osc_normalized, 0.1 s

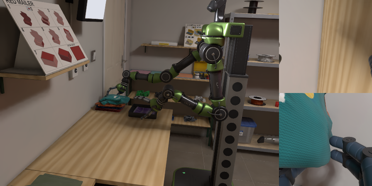R 831 -202 74, 76 45 -47, 53 1 85, 9, tips 0 -13 146, 12 14 147, -12 14 147. L 498 209 130, 93 -19 -32, -33 -1 -94, 126, tips 0 75 146, 12 -74 146, -12 -74 147. Base. Camera 239 1807 678, 16 -95 -27, -98 -17 4

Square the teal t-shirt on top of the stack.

[-0.004, 0.001, -0.003, 0.000, 0.000, 0.000, 1.00, 0.000, 0.011, 0.000, 0.000, -0.009, 0.000, 0.000, -0.009, 0.000, 0.000, 0.000, 0.000, 0.000, 0.000, 0.000, -1.00, 0.000, 0.000, 0.000, 0.000, 0.000, 0.000, 0.000, 0.000, 0.000, 0.000, 0.000, 0.000]
